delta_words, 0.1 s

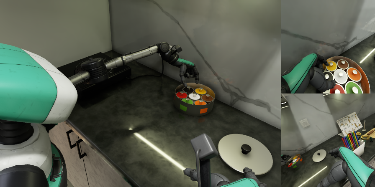R 157 382 270, -2 59 80, 100 5 -1, 96, tips 15 -12 123, 21 106 124, 4 106 125, -13 107 122, -28 104 102. L 249 580 917, 25 85 -47, -88 0 -47, 34, tips 15 -13 124, 15 -80 126, 6 -44 73, -10 -41 66, -21 -40 59. Base. Camera 1552, 0 58 82, 100 -1 0

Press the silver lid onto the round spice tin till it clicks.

R right 0 L right 18 up 14 near 46 tipnear 1 ccw 3 tipright 1 open 2t500501500i500499500m500500501r500500500l500501500 B500500500
